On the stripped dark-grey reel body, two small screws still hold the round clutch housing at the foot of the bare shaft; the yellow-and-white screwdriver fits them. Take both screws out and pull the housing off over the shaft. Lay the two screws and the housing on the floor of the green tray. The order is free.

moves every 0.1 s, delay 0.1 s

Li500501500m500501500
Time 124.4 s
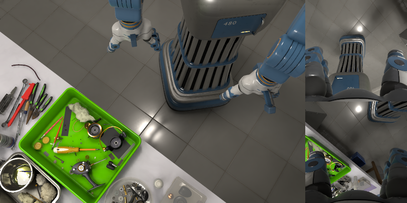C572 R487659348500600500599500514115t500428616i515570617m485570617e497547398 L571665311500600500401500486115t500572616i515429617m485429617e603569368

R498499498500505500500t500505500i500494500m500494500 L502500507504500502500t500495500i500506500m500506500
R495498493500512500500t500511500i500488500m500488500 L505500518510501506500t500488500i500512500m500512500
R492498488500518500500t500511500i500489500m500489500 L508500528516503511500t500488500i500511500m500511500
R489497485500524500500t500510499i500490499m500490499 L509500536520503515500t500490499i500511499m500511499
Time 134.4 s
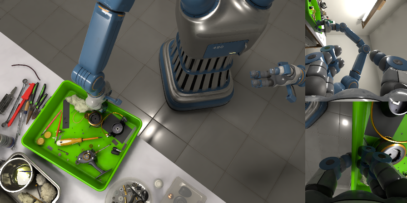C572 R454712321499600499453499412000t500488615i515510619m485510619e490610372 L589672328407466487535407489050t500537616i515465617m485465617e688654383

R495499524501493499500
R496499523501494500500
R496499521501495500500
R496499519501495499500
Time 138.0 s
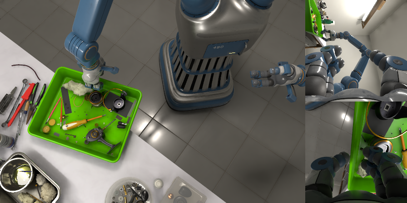C572 R450702339499600500479500402022t500477616i515521617m485521617e489599386 L589672328407466487535407489050t500537616i515465617m485465617e688654383

R503499476500470500500
R503501475500469500500
R503501476500469500500
R503501476500469500500
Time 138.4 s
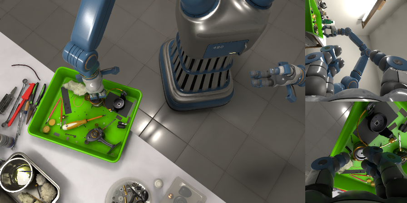C572 R452700329500600500523500403022t500477616i515521617m485521617e488603383 L589672328407466487535407489050t500537616i515465617m485465617e688654383

R503501476500469500500
R503501476500470500500
R503500476500470500500
R503500476500469500500
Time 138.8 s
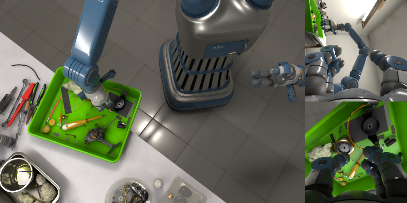C572 R453700318500600500565500424022t500477616i515521617m485521617e486608377 L589672328407466487535407489050t500537616i515465617m485465617e688654383

R503501476500469500500
R503501476500469500500
R503501476500469500500
R503501475499470501500
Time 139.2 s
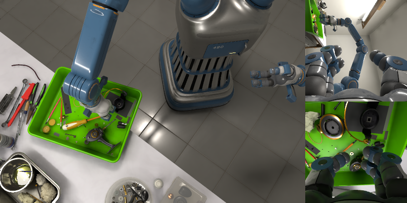C572 R454700307500600500593500463022t500477616i515521617m485521617e485615371 L589672328407466487535407489050t500537616i515465617m485465617e688654383

R503501475499470501500
R503500476500469500500
R503501476500469500500
R503501476500469500500
